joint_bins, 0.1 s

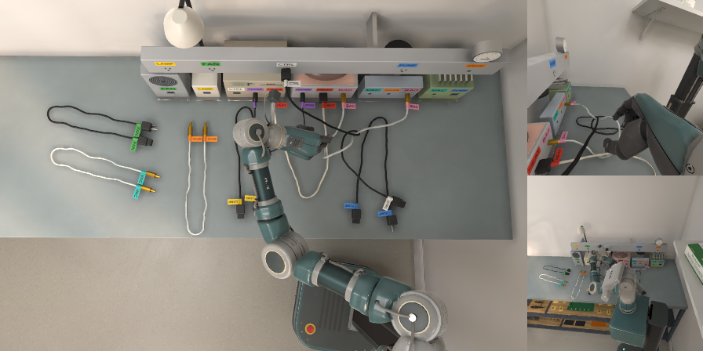R joints 56 8 61 74 -113 -111 116, 307 -571 1043, -42 -41 -81, -90 32 30, 23, tips 15 20 124, 15 74 125, 7 43 74, -10 40 66, -22 39 59. Torso joints 760. Base. Camera 416 -284 2125, 2 -13 -99, -98 -18 0

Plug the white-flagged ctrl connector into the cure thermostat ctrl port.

133 127 142 131 122 129 139 63 128 128 128 128 128 128 128 128 128 128 128 128 128 128 128 128 128 128 128
